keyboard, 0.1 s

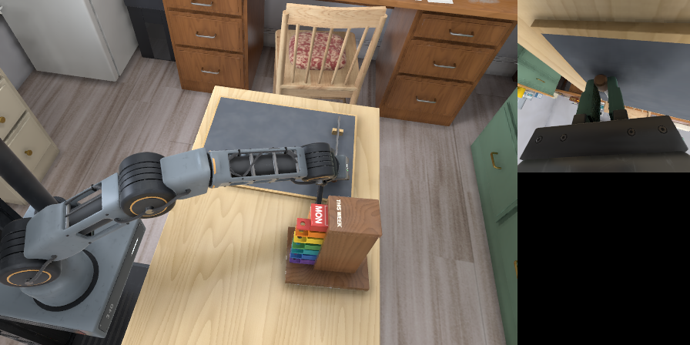R 199 772 527, 39 81 43, -92 35 18, 15. Base. Camera 809, 1 83 56, 100 -1 0

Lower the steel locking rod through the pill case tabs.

> a4 r14 s2 k1 q1 x14
